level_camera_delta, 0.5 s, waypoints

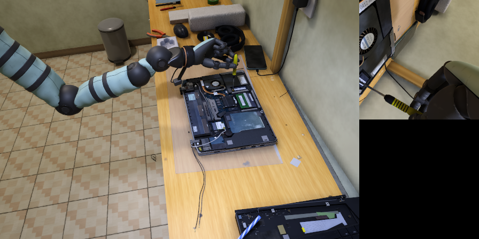R 131 482 685, 91 20 -36, 36 2 93, 4, tips 15 36 124, 21 56 125, 5 55 125, -12 43 56, -28 40 51. Base. Camera 610, -6 73 69, 100 8 0

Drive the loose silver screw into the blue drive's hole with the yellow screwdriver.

R500502500500500500496t505532484i498480490m500483490r500500501l500500500 B500500500
